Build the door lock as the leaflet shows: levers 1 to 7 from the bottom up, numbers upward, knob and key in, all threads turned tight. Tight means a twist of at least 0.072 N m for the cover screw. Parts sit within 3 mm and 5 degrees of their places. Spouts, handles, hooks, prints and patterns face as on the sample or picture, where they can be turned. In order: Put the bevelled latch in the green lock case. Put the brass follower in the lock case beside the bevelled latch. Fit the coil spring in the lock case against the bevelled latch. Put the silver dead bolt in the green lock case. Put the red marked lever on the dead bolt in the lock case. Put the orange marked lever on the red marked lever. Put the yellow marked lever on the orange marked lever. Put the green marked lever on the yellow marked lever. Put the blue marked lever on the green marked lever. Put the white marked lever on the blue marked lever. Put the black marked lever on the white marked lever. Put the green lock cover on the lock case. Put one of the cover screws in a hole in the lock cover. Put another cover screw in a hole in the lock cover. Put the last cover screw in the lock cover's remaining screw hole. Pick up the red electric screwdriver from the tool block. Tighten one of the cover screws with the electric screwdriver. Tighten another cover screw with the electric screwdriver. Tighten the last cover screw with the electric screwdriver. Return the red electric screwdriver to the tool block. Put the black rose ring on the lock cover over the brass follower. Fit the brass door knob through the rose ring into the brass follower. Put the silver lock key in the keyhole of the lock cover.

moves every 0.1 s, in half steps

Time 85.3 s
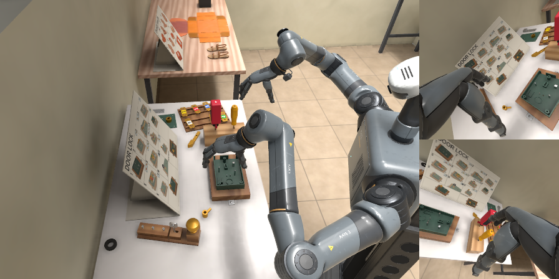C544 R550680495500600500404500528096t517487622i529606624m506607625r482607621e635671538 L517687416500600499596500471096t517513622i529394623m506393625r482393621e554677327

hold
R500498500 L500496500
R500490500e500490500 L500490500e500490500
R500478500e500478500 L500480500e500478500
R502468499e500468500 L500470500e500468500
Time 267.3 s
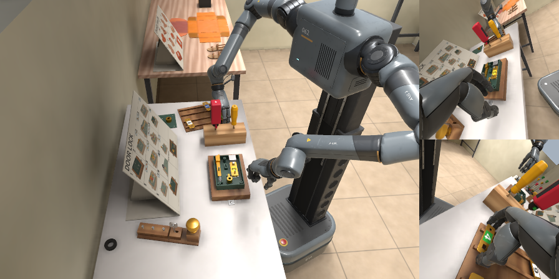C544 R522747550499600501523501403073t517503623i528592625m506592624r487540567e559636613 L550717420500600500561500421034t517478624i526428624m506428625r487460566e634624374

Rt500501500i500496500m500499500
Rt500503500i500501500
Rt500506501i500500501m500499500r500500498
Rm500498500r500500497
Ri500497500m500497500
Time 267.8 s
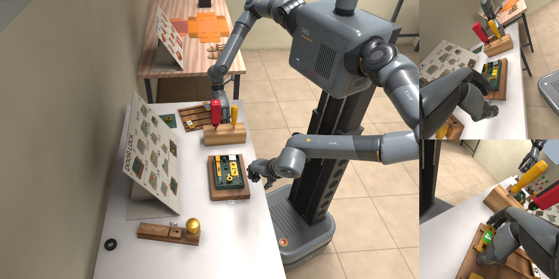C544 R522747550499600501523501403071t517505624i528592625m506592624r487540565e559636613 L550717420500600500561500421034t517478624i526428624m506428625r487460566e634624374

Rt500504500r500500497
hold
hold
Rt500505500r500501498
R500496500
R500488500
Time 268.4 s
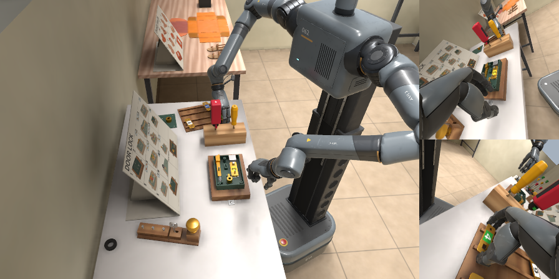C544 R522747550499600501523501403070t517504624i528591625m506591624r487541561e559635613 L550717420500600500561500421034t517478624i526428624m506428625r487460566e634624374

R498476501
R492462500
R474454495501500498500e480468497
R442450488503500495500e470484490
R416450483502502493500e466504485
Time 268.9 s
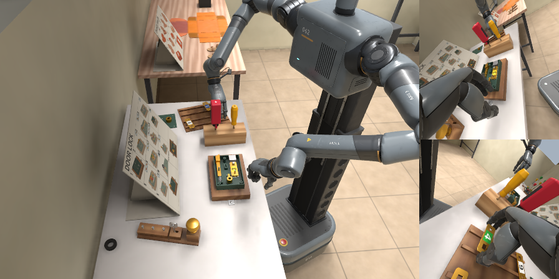C544 R518738549500600502523501403070t517504624i528591625m506592624r487541561e555629613 L550717420500600500561500421034t517478624i526428624m506428625r487460566e634623374

R402448479504502493500
R404448464504502493500
R414450440505504494500
R437458419503504497500
R462466399504504499500
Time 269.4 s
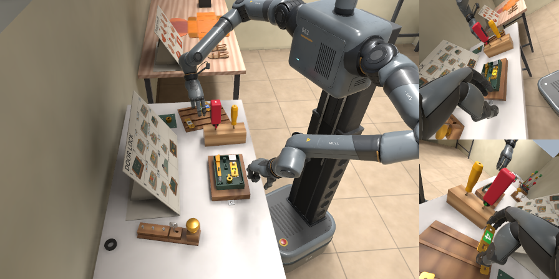C544 R492724536507600505520504402070t517504624i528591625m506591624r487541561e543637605 L550717420500600500561500421034t517478624i526428624m506428625r487460566e634623374

R485474386502504501500
R503482382501504504500
R513490382502504506500
R520492382502504506500
R524494383499504504500
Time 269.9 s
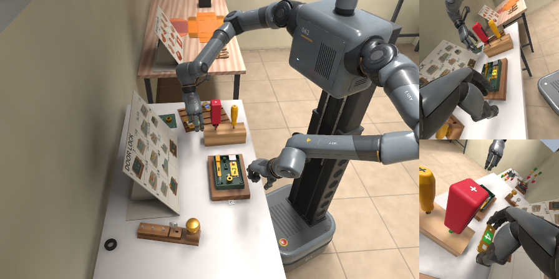C544 R492719504504600508516507402070t517504624i528591625m506592624r487541561e533648592 L550717420500600500561500421034t517478624i526428624m506428625r487460566e634623374

R528496383499504504500
R533498386502504506500
R540500388502504506500
R552504393501504504500
R566510404501506504500
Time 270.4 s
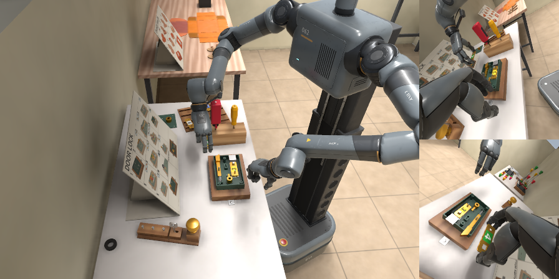C544 R502719472501600510512510401070t517504624i528591625m506592624r487541561e527659573 L550717420500600500561500421034t517478624i526428624m506428625r487460566e634624374

R581518422501506504500
R598526442502504501500
R598534463502504501500
R580538474501504502500
R556540484500502500500
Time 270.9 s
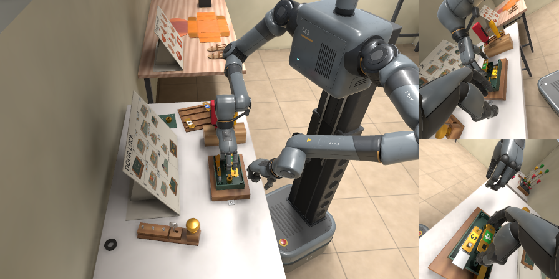C544 R525727457499599512507512401070t517504624i528591625m506592624r487541561e533671563 L550717420500600500561500421034t517478624i526428624m506428625r487460566e634624374

R523536493
R506528500
R499514502
hold
R500498500
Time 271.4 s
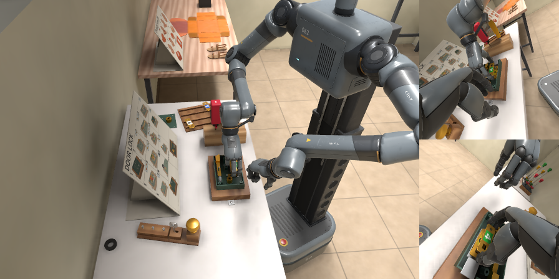C544 R528733456500599512507512401070t517504624i528591625m506592624r487541561e536673562 L550717420500600500561500421034t517478624i526428624m506428625r487460566e634624374

hold
hold
R499502502501500502500
R498506507
R500506508499500502500
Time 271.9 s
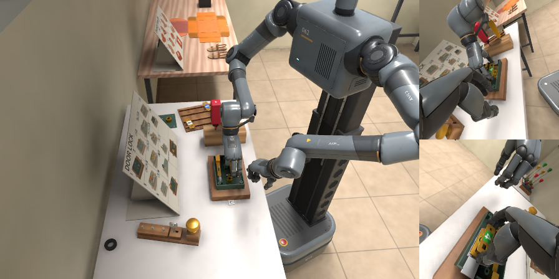C544 R528733457499599512507512401070t517504624i528591625m506592624r487541561e536673562 L550717420500600500561500421034t517478624i526428624m506428625r487460566e634624374

R500504506
hold
hold
hold
R500502500
R501502502501500502500
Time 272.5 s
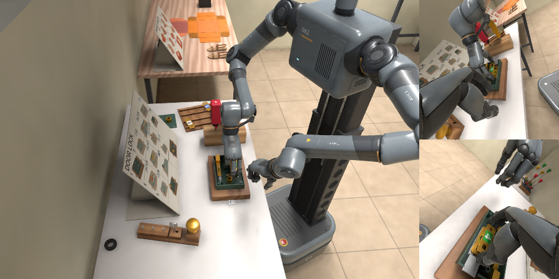C544 R528734458498599512507512401070t517504624i528591625m506592624r487541561e536673563 L550717420500600500561500421034t517478624i526428624m506428625r487460566e634624374

R501502502
R500502500
R500502500
R500502500t501505500
R500504500
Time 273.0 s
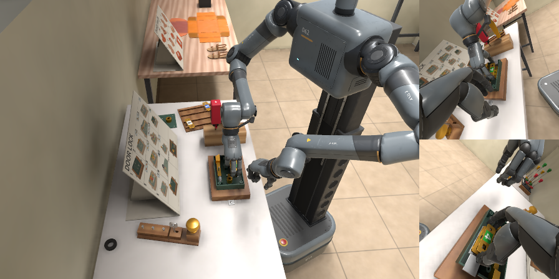C544 R528735458497599512507512401070t517505624i528591625m506592624r487541561e537673563 L550717420500600500561500421034t517478624i526428624m506428625r487460566e634624374

R500504500
hold
R500502500
hold
hold
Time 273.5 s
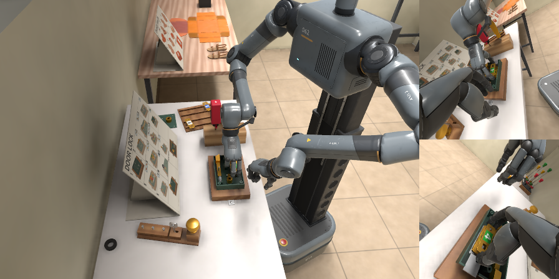C544 R528736458497599512507512401070t518505623i528591625m506591624r487541561e537674563 L550717420500600500561500421034t517478624i526428624m506428625r487460566e634624374

R500500500
hold
hold
R500502500
R500504500501500498500
R500506500
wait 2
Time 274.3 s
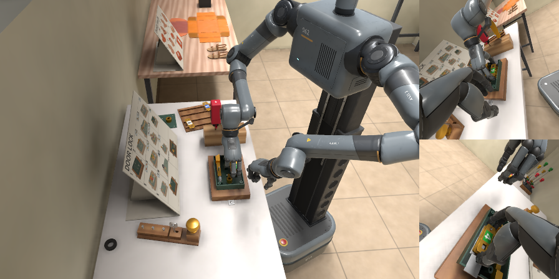C544 R528737458498599512507512401070t518504623i528591625m506591624r487541561e537674563 L550717420500600500561500421034t517478624i526428624m506428625r487460566e634624374

hold
R499502502t500502500i500499500m500499500
R499502504t500499500i500499500m500500501
Ri500501500m500501500
Rt500498500i500501500m500502500
Rt500497500i500502500m500503499
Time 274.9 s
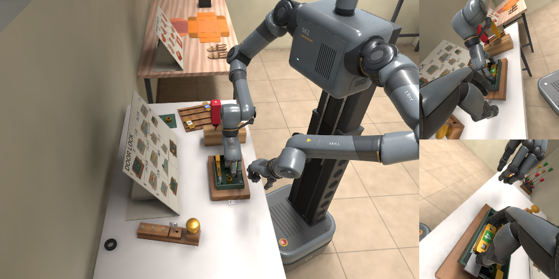C544 R528737458498599512507512401072t517504623i528593625m506592625r487541561e537674563 L550717420500600500561500421034t517478624i526428624m506428625r487460566e634624374

Rt500496500i500503500m500504500
Rt500494500i500505500m500507500r500499502
Rm500507500r500499504
Ri500502500m500506500r500499504
Ri500498500m500504500r500500503
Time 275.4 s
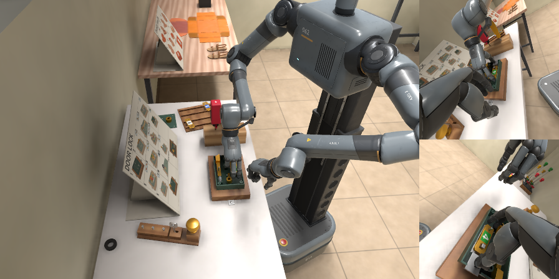C544 R528737458498599512507512401085t517497623i528599625m506599625r487540564e537674563 L550717420500600500561500421034t517478624i526428624m506428625r487460566e634624374

Rr500500502
hold
hold
Rm500499500
R498490501t500501500i500499500m500496500
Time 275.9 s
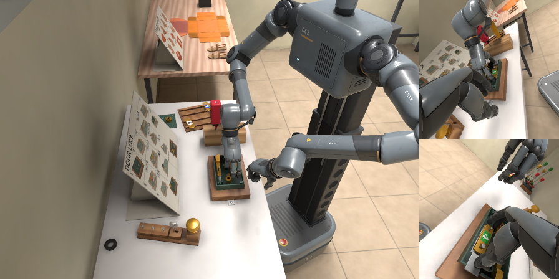C544 R528737458498599512507512401085t517497623i528596625m506600625r487540566e537674563 L550717420500600500561500421034t517478624i526428624m506428625r487460566e634624374

R495464504t500505501i500498500m500499500
R482446516t500501500i500499500m500497500
R455446538500496500500
R432452560500492500500i500501500
R418460570500492500500
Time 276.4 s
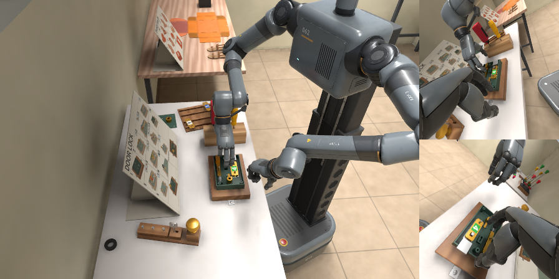C544 R518725466497599512510512401081t517498624i528595625m506597625r487540566e532666571 L550717420500600500561500421034t517478624i526428624m506428625r487460566e634624374

R418470574500492500500
R417474579498492501500
R422480583498492499500
R428488590496490499500
R434496596493488498500
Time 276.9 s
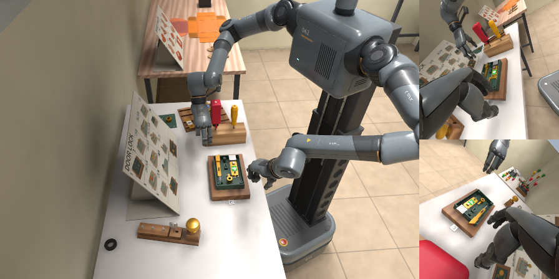C544 R497719488496600509518510402081t517498623i528596625m506596625r487540566e529651585 L550717420500600500561500421034t517478624i526428624m506428625r487460566e634624374

R438504602491488498500
R446510606491488498500
R457514609491488498500
R470518611493490496500
R485522613495490497500
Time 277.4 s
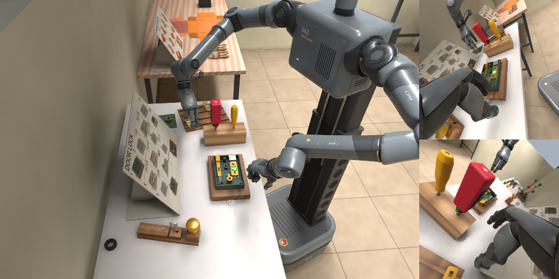C544 R484721518498600500529501404081t517498623i528596625m506596625r487540566e535643596 L550717420500600500561500421034t517478624i526428624m506428625r487460566e634624374

R500524613496490499500
R516526612498492499500e531474535
R528526611502494499500e531468535
R539526605504496499500e533464534
R548528600504496499500
